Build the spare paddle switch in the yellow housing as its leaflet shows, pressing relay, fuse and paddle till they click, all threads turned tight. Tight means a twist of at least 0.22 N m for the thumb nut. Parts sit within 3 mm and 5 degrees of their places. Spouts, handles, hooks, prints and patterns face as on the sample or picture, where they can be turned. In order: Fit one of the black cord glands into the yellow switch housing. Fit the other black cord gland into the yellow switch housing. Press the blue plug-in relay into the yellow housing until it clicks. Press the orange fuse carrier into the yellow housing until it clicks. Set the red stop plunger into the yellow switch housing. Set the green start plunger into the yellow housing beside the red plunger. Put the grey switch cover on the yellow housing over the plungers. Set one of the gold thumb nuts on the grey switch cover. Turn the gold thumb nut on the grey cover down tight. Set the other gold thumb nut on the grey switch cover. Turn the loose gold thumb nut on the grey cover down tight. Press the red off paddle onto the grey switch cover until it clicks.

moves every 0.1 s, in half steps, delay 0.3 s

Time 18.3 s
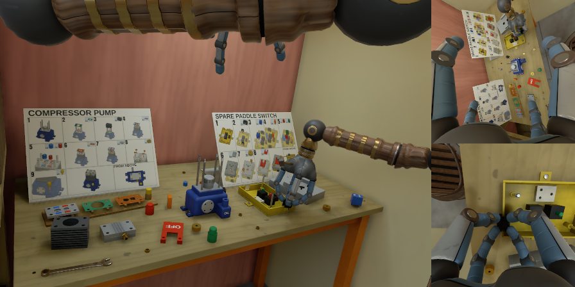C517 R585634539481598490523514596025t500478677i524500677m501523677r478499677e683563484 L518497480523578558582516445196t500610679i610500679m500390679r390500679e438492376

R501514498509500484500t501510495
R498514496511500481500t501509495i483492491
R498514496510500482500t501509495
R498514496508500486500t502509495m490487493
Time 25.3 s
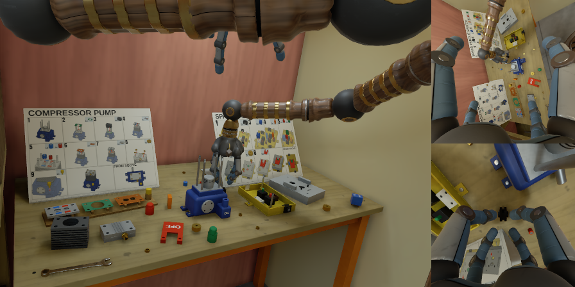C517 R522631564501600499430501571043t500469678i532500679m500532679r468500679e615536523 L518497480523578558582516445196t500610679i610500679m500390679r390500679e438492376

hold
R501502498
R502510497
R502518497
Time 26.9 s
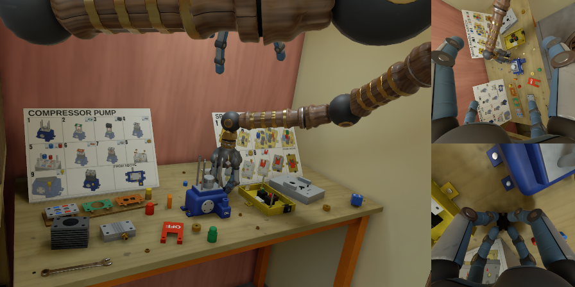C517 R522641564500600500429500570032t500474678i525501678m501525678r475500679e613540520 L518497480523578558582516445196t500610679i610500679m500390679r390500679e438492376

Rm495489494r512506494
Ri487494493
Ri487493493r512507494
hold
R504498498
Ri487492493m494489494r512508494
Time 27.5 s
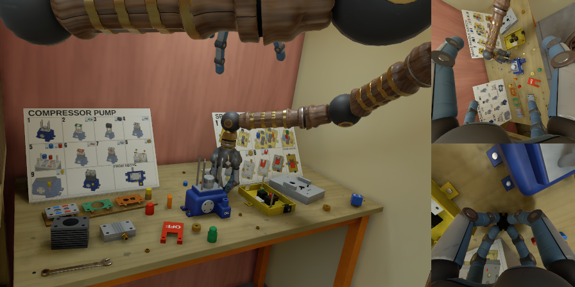C517 R522641564500600500429500570025t500477676i522503676m503522676r479497676e613540520 L518497480523578558582516445196t500610679i610500679m500390679r390500679e438492376

hold
hold
R506480499501504498500i487491493m493489494r512509494
R510462502501512498500e504482512
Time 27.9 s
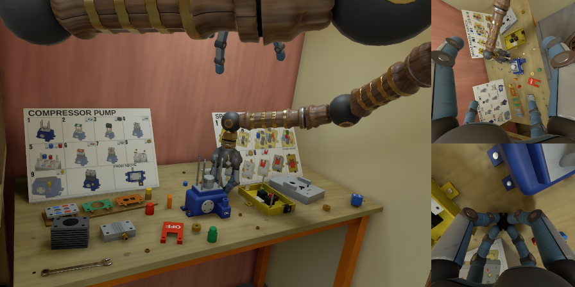C517 R523641564500600500429500570025t500477676i522502676m503522676r479497676e613540520 L518497480523578558582516445196t500610679i610500679m500390679r390500679e438492376

R526454508503528495500i487490493
R540454516505542493500
R548462519506552492500i487489493m492489494r512510494
R548470519509556491500
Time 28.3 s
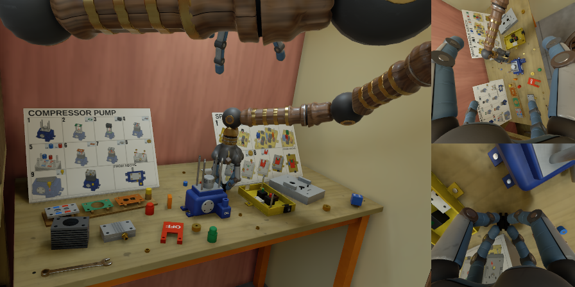C517 R525634565502600501437500578025t500477677i522502676m503522676r479498676e617537522 L518497480523578558582516445196t500610679i610500679m500390679r390500679e438492376

R547480516509556491500e512498504
R548484519510554492500e509496504
R548488519513554492500t501509495i487488493m491489494r512511494e507502500
R546492518513554492500e505506496
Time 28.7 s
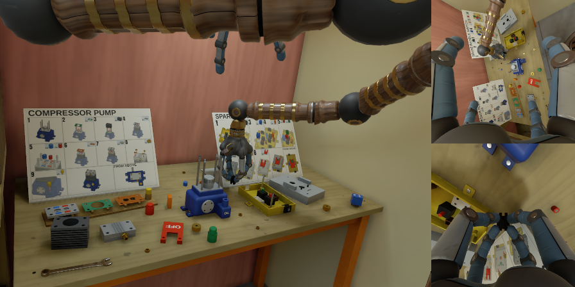C517 R536628570509599505474498596025t500477677i522502676m503522676r479498676e624537523 L518497480523578558582516445196t500610679i610500679m500390679r390500679e438492376

R538502515511546495500e501508496
R531508512510536497500
R523516506508524496500t501509495m490489494r512512494
R513520502504512498500
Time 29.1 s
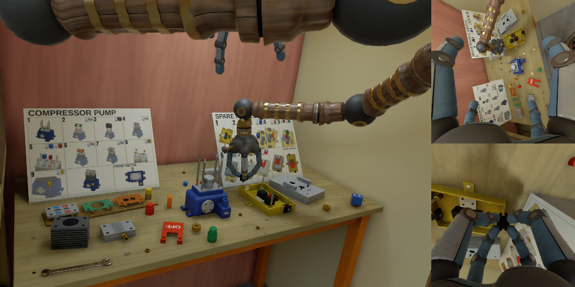C517 R546627574516598508512490599025t500477677i522502676m503522676r479498677e627539523 L518497480523578558582516445196t500610679i610500679m500390679r390500679e438492376

R506514499503504500500
hold
Rt501510495m489488494r512512493
hold
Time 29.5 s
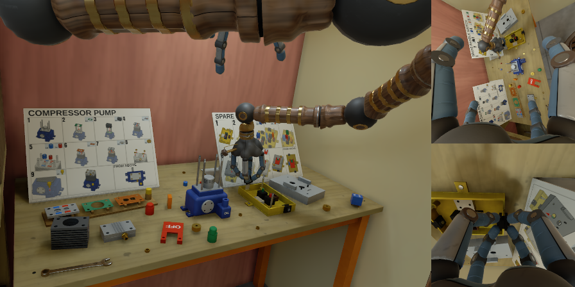C517 R549631576519598510524486596025t500477677i522502676m503522676r479498677e628541521 L518497480523578558582516445196t500610679i610500679m500390679r390500679e438492376

hold
R500502497501502498500
R500508497t501509495m488488493
R501510496501502498500
R501510496
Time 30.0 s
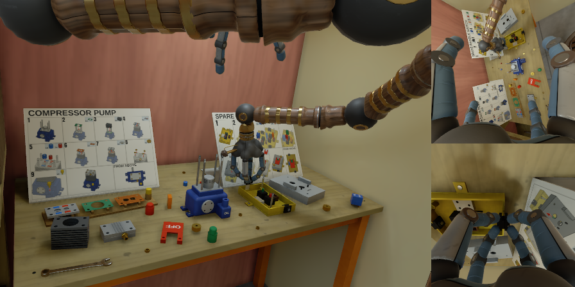C517 R549631576519598510524485596025t500477677i522502676m503522676r479498677e627541521 L518497480523578558582516445196t500610679i610500679m500390679r390500679e438492376

R500508497
R501510496
hold
hold
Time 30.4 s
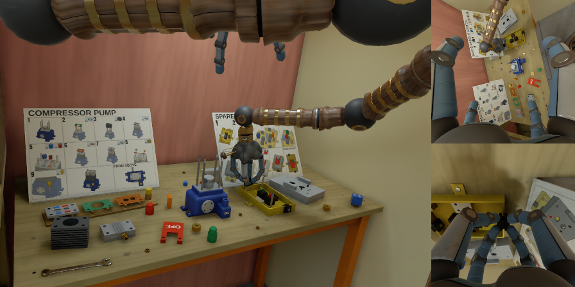C517 R549633576520597511525484596025t500477676i522502676m502522676r479498677e626542521 L518497480523578558582516445196t500610679i610500679m500390679r390500679e438492376

hold
R501508496
R502512497
R499512494
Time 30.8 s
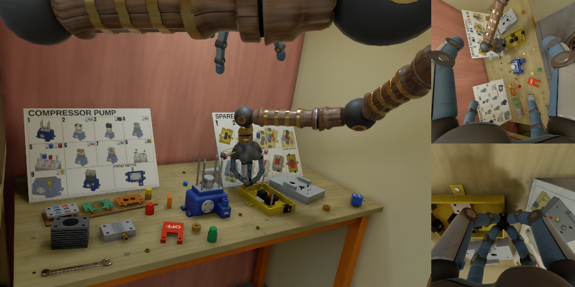C517 R549633576520597511525484596025t500478676i522502676m502522676r479498677e626542521 L518497480523578558582516445196t500610679i610500679m500390679r390500679e438492376

R496510492
R492510490
R492508490499500502500
R494508491497500505500
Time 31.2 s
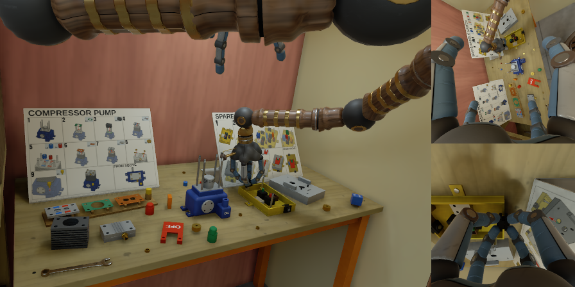C517 R549634576520597511525484596025t500478676i522502676m502522676r479498677e625542520 L518497480523578558582516445196t500610679i610500679m500390679r390500679e438492376

R497512493496500509500
R502514494494500513500
R503514495491500516500
R504514498490500518500e520506497
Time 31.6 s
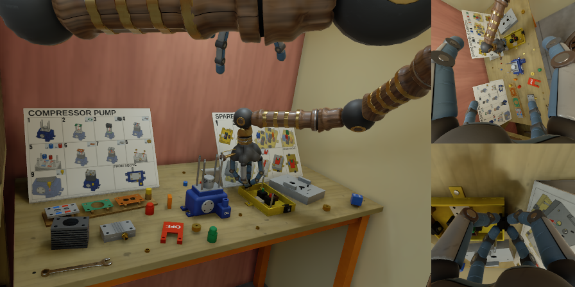C517 R548635576519598510525486596025t500478676i522503676m502523676r478499676e626543520 L519497480523578558582516445196t500610679i610500679m500390679r390500679e438492376

R506516499490498515500
R506516499491498513500t501509495
R507516497493500510500
R505516496497500508500
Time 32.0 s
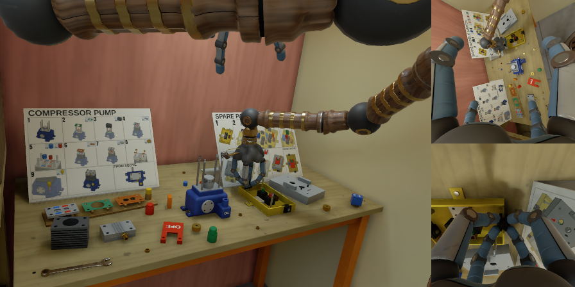C517 R549636576509599505527492596025t500478676i522503676m502523676r479499676e630544519 L518497480523578558582516445196t500610679i610500679m500390679r390500679e438492376

R503514495
R502514494
R502514494498500499500
R502514494
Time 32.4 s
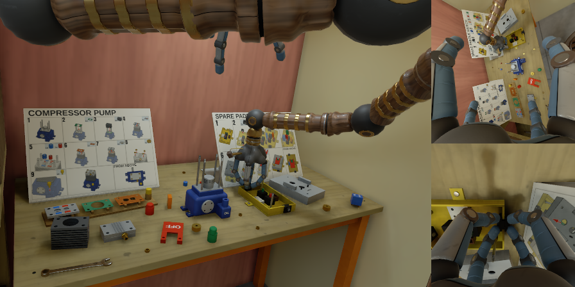C517 R550639576502600501526499597025t500478676i522503676m502522676r479499676e634546518 L518497480523578558582516445196t500610679i610500679m500390679r390500679e438492376

R502514494t501509495
Rt501509495
Rt501509495
Rt501509495
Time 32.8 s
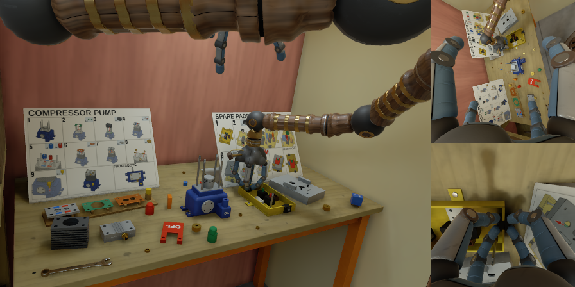C517 R550640576502600501526499597025t500478676i522503676m502522676r479499676e633546518 L518497480523578558582516445196t500610679i610500679m500390679r390500679e438492376

Rt501509495
Rt501506497i491493496m493491496r509505496
R503506495t500502499i497497499m498497499r503502499
R502500497t500499500i501500500m500501500r499500500
Rt500499500m499501500r498501500
Rt500499500i501499500m499501500
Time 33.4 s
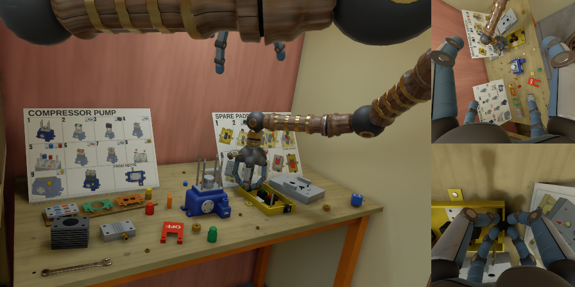C517 R550640576502600501526499597025t500478676i522503676m502523676r479498676e633546518 L518497480523578558582516445196t500610679i610500679m500390679r390500679e438492376

hold
Ri500499500
hold
Rm498500500
Rt500500499i499498499m498500499
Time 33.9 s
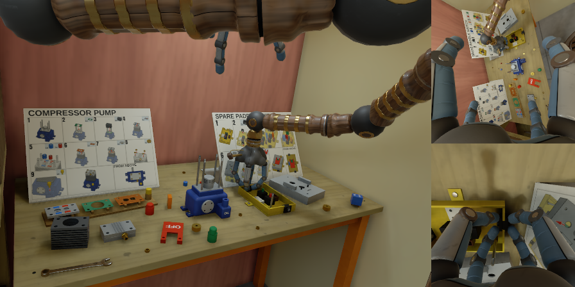C517 R550640576502600500526499597030t500476676i524504676m503525676r477498676e633546518 L518497480523578558582516445196t500610679i610500679m500390679r390500679e438492376

hold
Rt500499500i500498500m498501500r499501500
Ri501498500m498501500
Rt500499500m498501500r499501500
Rt500499500i501498500r499501500
Ri500498500
Rt500501500r500499500
Rt500501500
R501494496t500496500i504498500m499504500r495500500
R501478498t500493501i507497501m498507501r493501501
R506458499500502500500t500493502i509496502m498508502r492501502
R522434493502506501500t500495502m499505502e529486511
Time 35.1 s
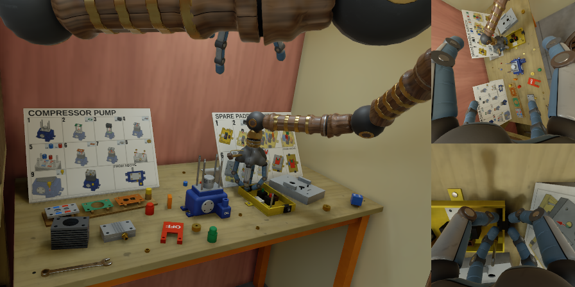C517 R550640576502600500526499597033t500474676i526502676m501527676r475498677e633546518 L518497480523578558582516445196t500610679i610500679m500390679r390500679e438492376

R540424489503506500500t500497502i503500502m500502502r496501502e550486508
R565428492r498501501e564490503
R582442494500498500500e572496495
R597458497e581500486
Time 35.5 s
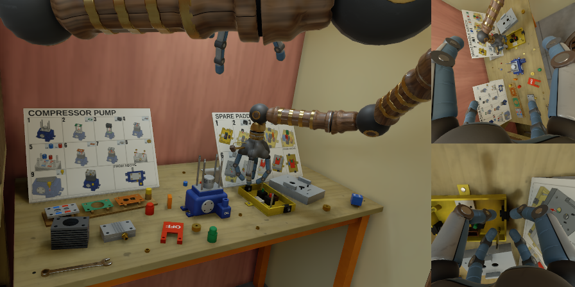C517 R553630575502600501529498596048t500467678i534499678m499534678r467499678e638545519 L518497480523578558582516445196t500610679i610500679m500390679r390500679e438492376

R606474496499496502500e583502480
R608484495e583504473
R609488494500498500500e579504467
R608490493502498501500e577502464
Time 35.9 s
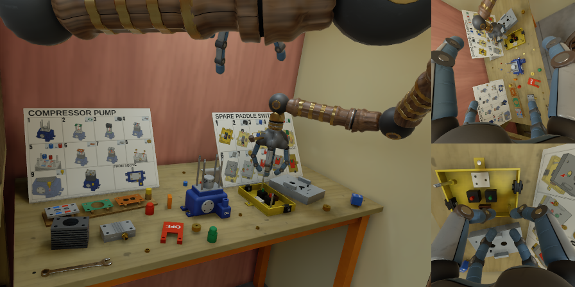C517 R571619575501600503528497596049t500466679i535500679m500534679r466500679e656545516 L518497480523578558582516445196t500610679i610500679m500390679r390500679e438492376

R608490493502498501500e576500461
R609488491503498500500e573498458
R607488490e569496458
R606490491503500500500e565494456
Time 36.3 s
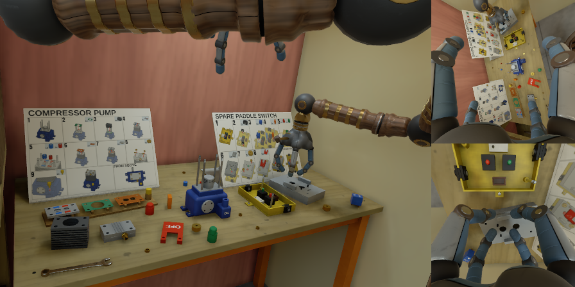C517 R598616574499600504526496597049t500466679i535500679m500534679r466500679e681546505 L518497480523578558582516445196t500610679i610500679m500390679r390500679e438492376

R608492493504500498500e562494453
R608492493e558490455
R606494491501500498500e555488456
R608500493e550488457
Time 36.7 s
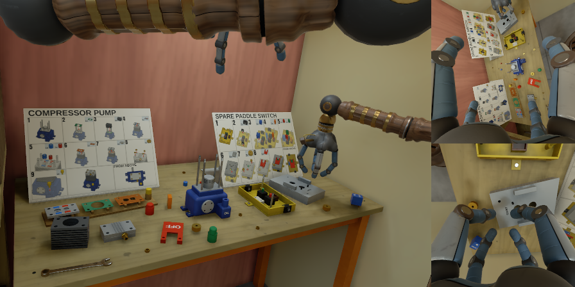C517 R622614572499600507525493597049t500466679i535500679m500534679r466500679e697546493 L518497480523578558582516445196t500610679i610500679m500390679r390500679e438492376

R606508491497500498500e543488459
R605518493494500498500e533488467
R599530494493500500500e526492474
R584542495491500499500
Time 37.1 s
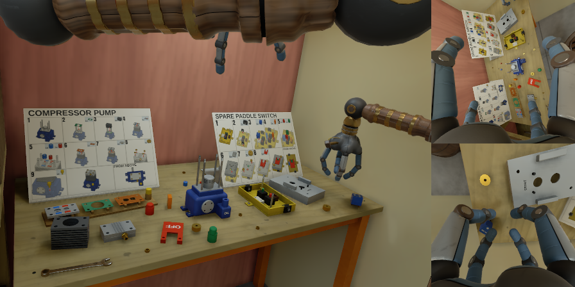C517 R645615571500600507525493597049t500466679i535500679m500534679r466500679e709543482 L518497480523578558582516445196t500610679i610500679m500390679r390500679e438492376

R565548494493500500500e506496495
R536542494496500499500e500498500
R517530497498500499500e495504504
R502514497
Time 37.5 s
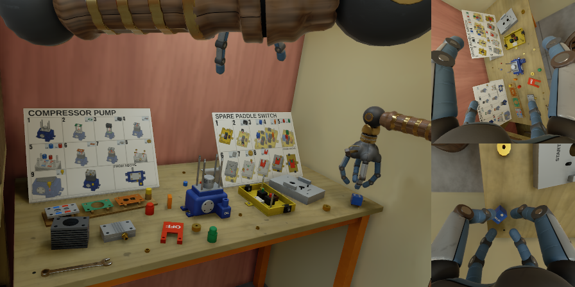C517 R664624570500600501524499597049t500466679i535500679m500534679r466500679e713542477 L518497480523578558582516445196t500610679i610500679m500390679r390500679e438492376

hold
hold
hold
R500508497
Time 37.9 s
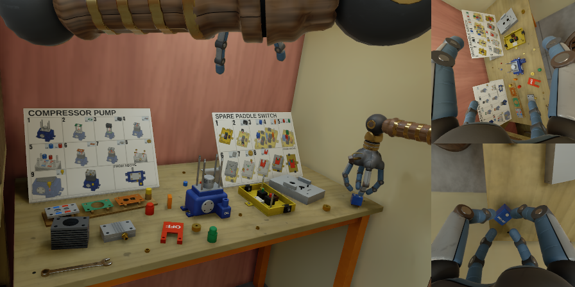C517 R666628570500600500524500597049t500466679i535500679m500534679r466500679e713543477 L518497480523578558582516445196t500610679i610500679m500390679r390500679e438492376

R500518497500502500500
R500524497
R500524497t500503500i497500500m500497500r503500500
R500522497t500508500i491500500m500491500r509500500
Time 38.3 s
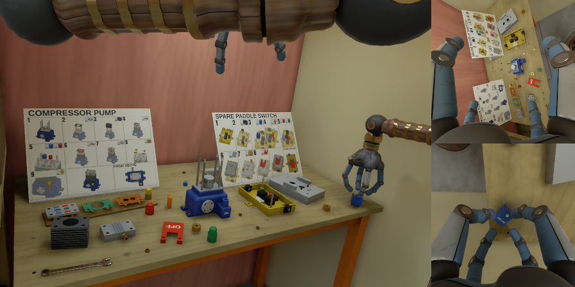C517 R666630570500600500525500597049t500466679i535500679m500534679r466500679e712543477 L518497480523578558582516445196t500610679i610500679m500390679r390500679e438492376

R500516497t500512500i488500500m500488500r512500500
R500506497t500507497i489500495m500488495r511500495
Rt500515491i475500485m500476486r525500485
Rt500523484i462500473m500466475r538500473
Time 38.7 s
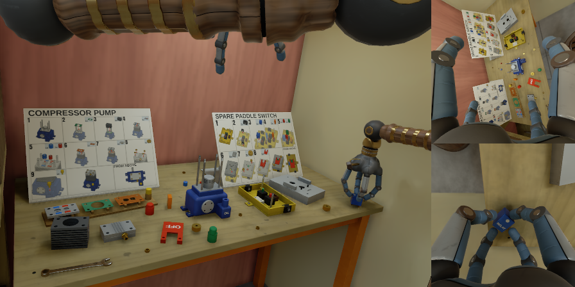C517 R666636570500600500525500597035t500473679i529500680m500528679r472500680e710546477 L518497480523578558582516445196t500610679i610500679m500390679r390500679e438492376

Rt500525484i459501472m500465475r541500472
Ri459501472r541500472
hold
hold
hold
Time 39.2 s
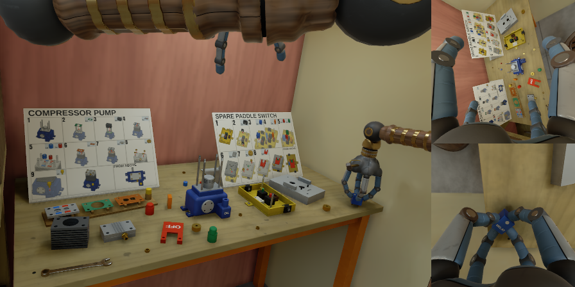C517 R666636570500600500525500597025t500477676i527499678m499522676r473500678e710546477 L518497480523578558582516445196t500610679i610500679m500390679r390500679e438492376

R498482496
R491464496500502500500e506486509
R471448492500506500500e504486512
R448440488502510501500e496494512
R428442484503514500500e487504515
R415450482503518500500e476512520
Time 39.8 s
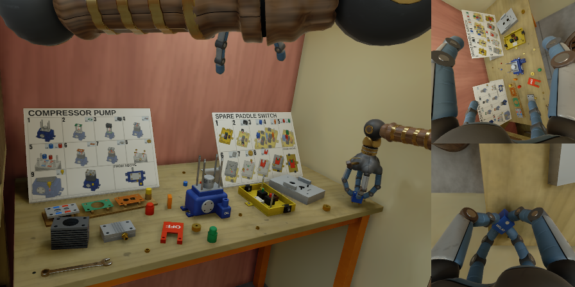C517 R665631570500600500527500596025t500477676i527500678m499522676r473500678e711544477 L518497480523578558582516445196t500610679i610500679m500390679r390500679e438492376

R408460482504520501500e469518523
R405470482503520502500e464520524
R405478479503520502500e457524526
R402482480503520502500e452524527
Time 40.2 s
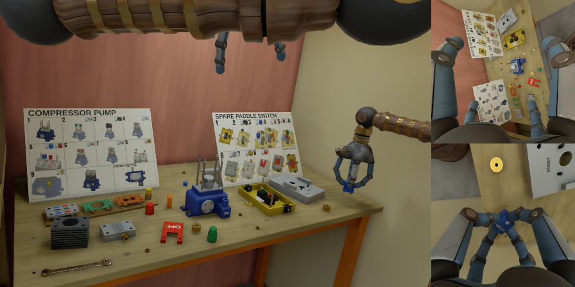C517 R651620567500600502536498593025t500477676i527500678m499522676r473500678e709545479 L518497480523578558582516445196t500610679i610500679m500390679r390500679e438492376

R402486480503520502500e447526526
R402488480502520504500e443526526
R402490480502520504500e440526526
R402492480502520504500e436526528
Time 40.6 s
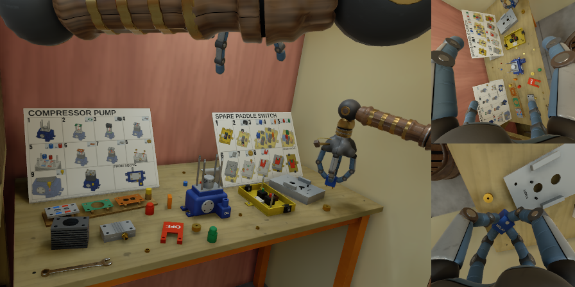C517 R627615564500600505552496585025t500477676i527500678m499522676r473500678e698551485 L518497480523578558582516445196t500610679i610500679m500390679r390500679e438492376

R402496480502520504500e434524527
R400496479500520503500e432522528
R402498480500522503500e426518529
R400502479499522502500i459499472m501466477r541500471e424516528
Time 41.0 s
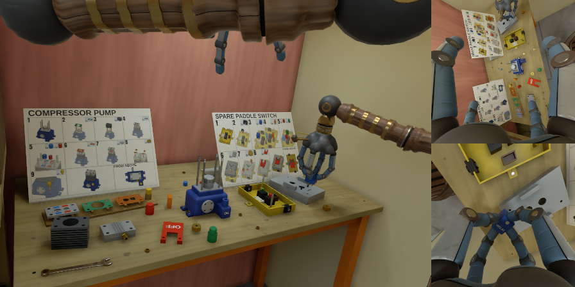C517 R608614560498600506563496577025t500477676i527500678m499522676r473500678e688556489 L518497480523578558582516445196t500610679i610500679m500390679r390500679e438492376

R403508478496520502500e422512528
R403514478496518502500e420510527
R405522482494518501500e420508524
R412534482494518501500e420506520
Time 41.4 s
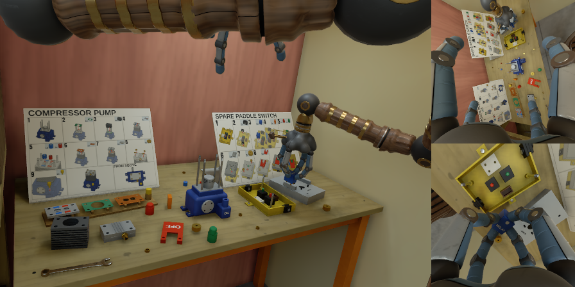C517 R583614556498600505576498564025t500477676i527499678m500522676r474500678e669561497 L518497480523578558582516445196t500610679i610500679m500390679r390500679e438492376

R432546486496514499500e435506513
R452552491497510500500e449506506
R475542494499506502500
R492528497
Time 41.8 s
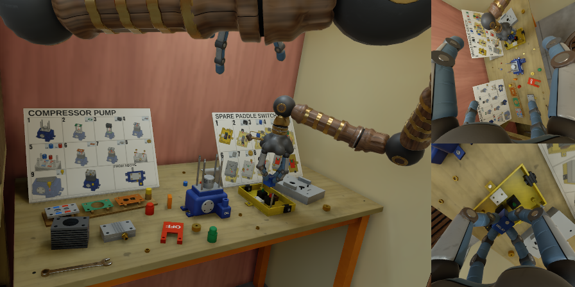C517 R563621553499600500585501553025t500477676i527499678m500522676r474500678e653562501 L518497480523578558582516445196t500610679i610500679m500390679r390500679e438492376

R501514498
hold
R501498498500500500500
hold
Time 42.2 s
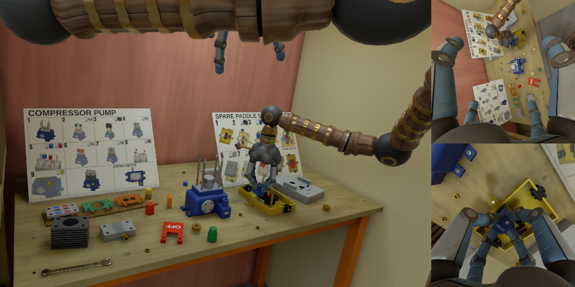C517 R558630552499600499587501550025t500477676i527499678m500522676r474500678e649564500 L518497480523578558582516445196t500610679i610500679m500390679r390500679e438492376

hold
R501502498
R502506497
R502508497
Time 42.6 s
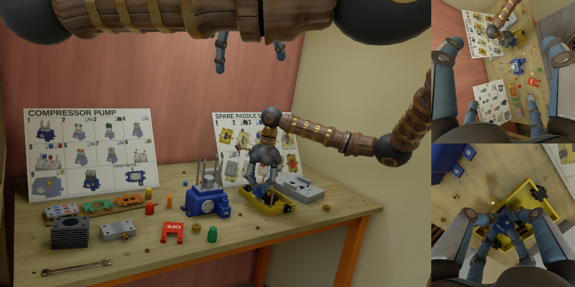C517 R558630552499600499587502550025t500477676i527499678m500522676r474500678e649564500 L518497480523578558582516445196t500610679i610500679m500390679r390500679e438492376

R501508498502502501500i459500471m500467477r541499471
R500508497
R500508497
R500510497
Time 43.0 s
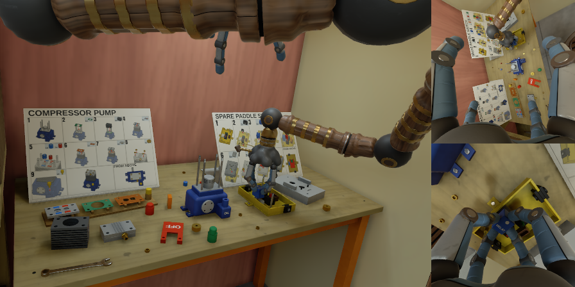C517 R558632552499600499587502550025t500477676i527499678m500522676r474500678e649564499 L518497480523578558582516445196t500610679i610500679m500390679r390500679e438492376

R500512497
R501514496
R501516496
R502518494
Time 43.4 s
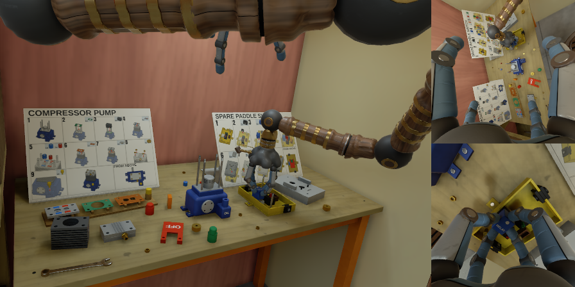C517 R558633552499600499587502549025t500477676i527499677m500522676r474500677e649565498 L518497480523578558582516445196t500610679i610500679m500390679r390500679e438492376

R503522492t500524484i459501472m500465474r540500472
R503524492
R503526492
hold
